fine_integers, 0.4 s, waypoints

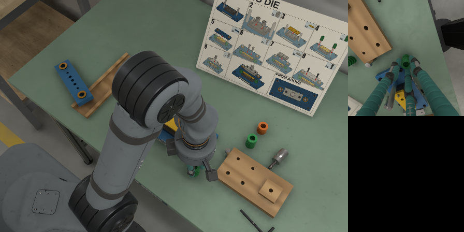R 393 -176 46, 1 0 -100, -97 -25 -1, 28. Camera 111 -365 970, 36 32 -88, 61 -79 -4
39346,-17561,4645,-24834,19176,-69,2846

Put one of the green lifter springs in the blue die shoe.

40132,-15345,13802,-25097,18879,-44,0
